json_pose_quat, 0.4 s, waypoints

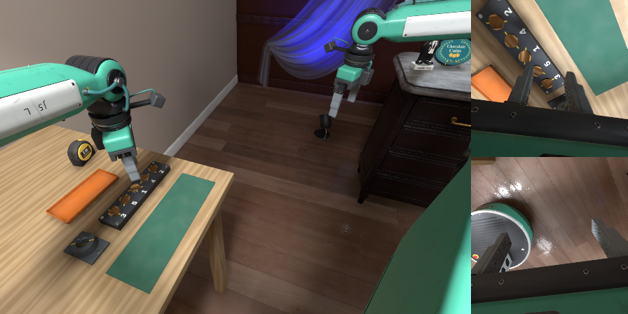R 408 -523 146, 0 0 -100, 0 -100 0, 110. L 631 39 132, 1 0 -100, -93 37 0, 42. Camera 194 144 502, 53 -52 -67, -71 -70 -1
{"right": {"position": [0.408, -0.523, 0.146], "rotation": [0.001, -1.000, 0.000, 0.001], "gripper": 0.110}, "left": {"position": [0.631, 0.039, 0.132], "rotation": [0.003, -0.563, 0.827, 0.000], "gripper": 0.042}}

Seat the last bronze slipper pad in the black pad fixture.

{"right": {"position": [0.409, -0.523, 0.146], "rotation": [0.001, -1.000, 0.003, 0.001]}, "left": {"position": [0.610, 0.038, 0.144], "rotation": [0.001, -0.563, 0.826, 0.001]}}
